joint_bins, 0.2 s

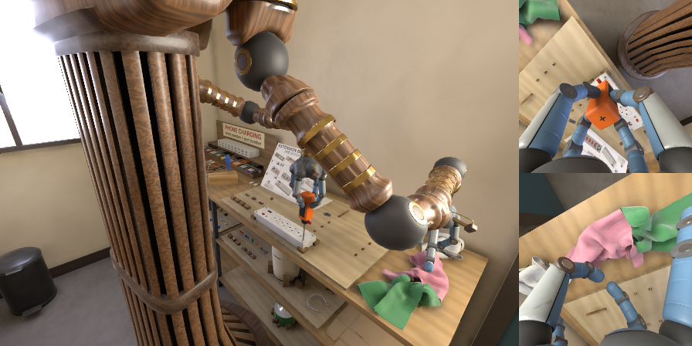R joints 96 48 -87 93 48 -95 -104, 501 -649 129, -1 0 -100, -15 99 0, 13, tips 0 -16 163, 146 0 158, 0 16 163, -146 0 158. L joints -8 65 -94 106 65 -92 109, 343 -259 238, -1 -1 -100, -100 8 1, 34, tips 0 25 179, 30 4 178, 8 -29 179, -24 -5 177. Torso joints 510. Camera -393 -626 677, 72 58 -37, 63 -78 0

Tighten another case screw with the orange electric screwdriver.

128 128 128 128 128 128 128 17 128 128 128 128 128 128 128 128 128 128 128 128 128 126 130 129 127 125 141 25 128 128 128 128 126 128 126 128 128 128 129 129 128
